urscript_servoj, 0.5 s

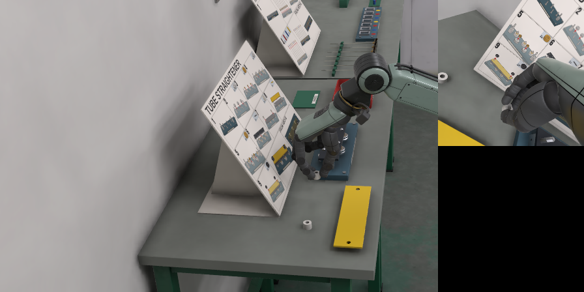R joints -26 -2 119 -10 -81 15, 510 194 913, 0 0 -100, 99 17 0, 8, tips 20 43 148, 31 68 149, 8 70 150, -13 50 70. Torso joints 713. Base. Camera 35 1573 1749, 41 -79 -46, -91 -41 -11
servoj([-0.4581, -0.0287, 2.0731, -0.1734, -1.4157, 0.2590])
rq_move(238)
set_thumb([0.020, 0.043, 0.148])
set_index([0.031, 0.068, 0.149])
set_middle([0.008, 0.070, 0.150])
set_ring([-0.013, 0.050, 0.070])
set_torso([0.713])
set_base([0.000, 0.000, 0.0000])

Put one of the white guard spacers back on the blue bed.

servoj([-0.2419, -0.0483, 2.2199, -0.0432, -1.5254, 0.0586])
rq_move(255)
set_thumb([0.020, 0.050, 0.146])
set_index([0.030, 0.065, 0.148])
set_middle([0.007, 0.065, 0.148])
set_ring([-0.013, 0.052, 0.067])
